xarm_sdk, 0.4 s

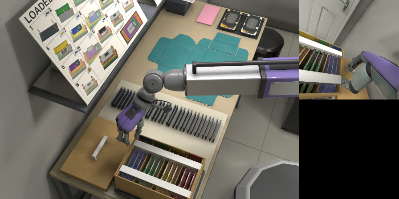R 588 545 156, -1 5 -100, 14 99 5, 28, tips 15 26 121, 23 69 123, 7 69 123, -8 31 78, -18 32 70. Base. Camera 90 1018 1205, 42 -48 -77, -76 -65 0
arm.set_servo_cartesian([587.7, 544.7, 156.4, 177.1, -1.3, 172.2])
arm.set_gripper_position(253)
arm.move_thumb(15.2, 26.3, 121.4)
arm.move_index(23.4, 69.0, 122.6)
arm.move_middle(6.6, 69.0, 122.6)
arm.move_ring(-8.2, 31.0, 77.8)
arm.move_little(-18.0, 32.0, 69.8)
base.move(0.0, 0.0, 0.0)

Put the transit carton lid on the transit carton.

arm.set_servo_cartesian([623.6, 563.8, 153.1, 177.9, -0.7, 153.7])
arm.set_gripper_position(257)
arm.move_thumb(15.4, 26.0, 121.4)
arm.move_index(23.4, 69.2, 122.7)
arm.move_middle(6.6, 69.2, 122.6)
arm.move_ring(-8.2, 30.9, 77.4)
arm.move_little(-17.5, 32.6, 70.0)
